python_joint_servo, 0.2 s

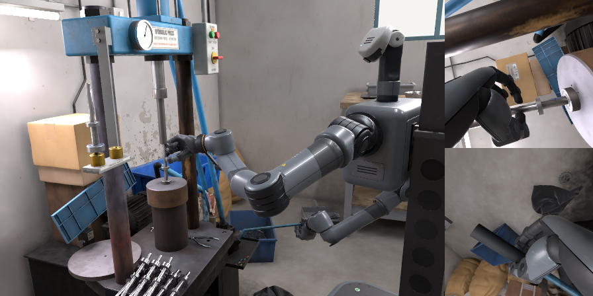R joints -6 15 -55 82 -52 -75 -67, 421 -168 437, 79 -61 0, 4 4 -100, 17, tips 17 30 124, 25 63 124, 6 64 125, -14 64 121. L joints 17 69 -25 114 -9 -61 15, 637 419 847, 47 81 -35, -88 42 -21, 7, tips 18 -29 108, 25 -59 109, 6 -44 66, -13 -42 58. Torso joints 405. Base. Camera -315 1150 1168, 66 -71 -24, -74 -67 -4
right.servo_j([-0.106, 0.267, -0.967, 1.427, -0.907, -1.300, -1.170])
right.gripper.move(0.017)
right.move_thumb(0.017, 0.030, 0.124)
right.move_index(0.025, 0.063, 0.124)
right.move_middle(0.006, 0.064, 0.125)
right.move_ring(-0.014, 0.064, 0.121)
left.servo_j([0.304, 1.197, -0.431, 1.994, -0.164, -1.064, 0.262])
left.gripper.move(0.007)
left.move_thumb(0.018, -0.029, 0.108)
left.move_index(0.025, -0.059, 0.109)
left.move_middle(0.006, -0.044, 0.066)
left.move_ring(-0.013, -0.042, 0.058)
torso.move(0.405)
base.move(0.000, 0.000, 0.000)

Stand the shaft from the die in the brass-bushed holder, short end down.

right.servo_j([-0.104, 0.266, -0.968, 1.415, -0.906, -1.297, -1.162])
right.gripper.move(0.002)
right.move_thumb(0.018, 0.042, 0.121)
right.move_index(0.025, 0.064, 0.125)
right.move_middle(0.006, 0.064, 0.124)
left.servo_j([0.306, 1.196, -0.434, 1.992, -0.163, -1.065, 0.261])
left.gripper.move(0.004)
left.move_thumb(0.017, -0.032, 0.108)
left.move_index(0.026, -0.061, 0.110)
left.move_middle(0.006, -0.044, 0.073)
left.move_ring(-0.013, -0.041, 0.064)
